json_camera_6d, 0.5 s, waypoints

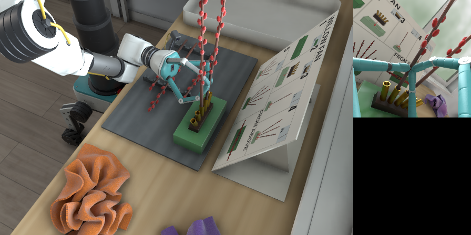R 99 -73 828, 77 44 -46, -64 49 -59, 2, tips 0 -11 166, 5 3 167, -4 3 167. Camera 788, -2 -58 -81
{"arm": {"position": [0.099, -0.073, 0.828], "rotation": [0.031, -0.752, -0.659, -0.638, 0.492, -0.592], "gripper": 0.002, "thumb": [0.000, -0.011, 0.166], "index": [0.005, 0.003, 0.167], "middle": [-0.004, 0.003, 0.167]}}

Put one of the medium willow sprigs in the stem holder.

{"arm": {"position": [0.099, -0.073, 0.828], "rotation": [0.032, -0.752, -0.659, -0.638, 0.492, -0.593], "gripper": 0.007, "thumb": [0.000, -0.015, 0.165], "index": [0.007, 0.005, 0.167], "middle": [-0.007, 0.004, 0.168]}}
